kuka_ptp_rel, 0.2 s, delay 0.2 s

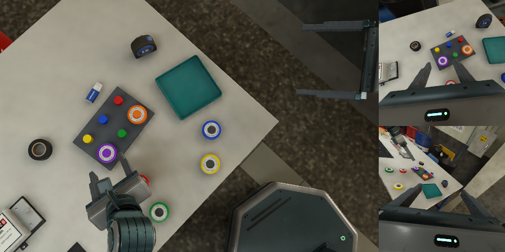R joints 27 31 -4 139 -119 78 -12, 570 -147 254, 66 68 -32, 75 -60 28, 128. L joints 38 51 -26 125 43 -93 -137, 642 358 133, 64 1 -76, 2 -100 0, 72. Torso joints 653. Camera 494 216 921, 15 -10 -98, -57 -82 0

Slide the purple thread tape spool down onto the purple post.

; hold
